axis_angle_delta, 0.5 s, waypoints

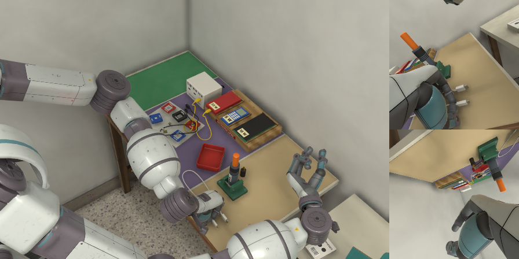R 867 -380 251, 83 37 41, -14 86 -49, 13, tips 22 35 153, 23 82 155, 9 54 93. L 557 -266 2, 8 0 -100, -97 -23 -8, 0, tips 24 -46 133, 28 -67 136, 9 -54 93. Base. Camera 87 -815 1234, 40 55 -74, 82 -58 1

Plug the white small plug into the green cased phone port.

right position: 0.0 0.0 0.0; gripper: 1.3; thumb: 0.0 0.0 0.0; index: -0.1 0.1 0.0; middle: 0.0 0.0 0.0
left position: 0.0 0.0 0.0; gripper: 0.1; thumb: 0.0 -0.4 -0.1; index: 0.1 0.4 -0.1; middle: 0.0 0.0 0.0
